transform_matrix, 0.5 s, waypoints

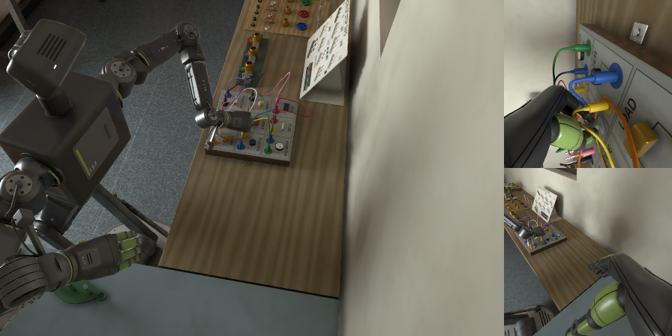R 324 -280 452, -31 38 -87, 77 64 1, 96, tips 15 -12 123, 21 106 124, 4 106 125, -13 107 122, -28 104 102. L 363 479 62, -6 73 -68, -100 -9 0, 1, tips 15 -36 124, 18 -58 127, 7 -45 63, -10 -43 56, -22 -42 51. Base. Camera 722 -526 1247, -18 56 -81, 94 34 2
right matrix: -0.557 0.769 -0.313 0.324 0.666 0.639 0.385 -0.280 0.496 0.006 -0.868 0.452; gripper: 0.096; thumb: 0.015 -0.012 0.123; index: 0.021 0.106 0.124; middle: 0.004 0.106 0.125; ring: -0.013 0.107 0.122; little: -0.028 0.104 0.102
left matrix: 0.060 -0.996 -0.063 0.363 -0.676 -0.087 0.732 0.479 -0.735 -0.001 -0.678 0.062; gripper: 0.001; thumb: 0.015 -0.036 0.124; index: 0.018 -0.058 0.127; middle: 0.007 -0.045 0.063; ring: -0.010 -0.043 0.056; little: -0.022 -0.042 0.051
base: 0.000 0.000 0.000

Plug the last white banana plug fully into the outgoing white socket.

right matrix: -0.557 0.769 -0.313 0.323 0.666 0.639 0.385 -0.279 0.496 0.006 -0.868 0.452
left matrix: 0.060 -0.996 -0.068 0.361 -0.682 -0.091 0.725 0.481 -0.729 0.003 -0.685 0.060; gripper: 0.000; thumb: 0.016 -0.051 0.120; index: 0.019 -0.041 0.120
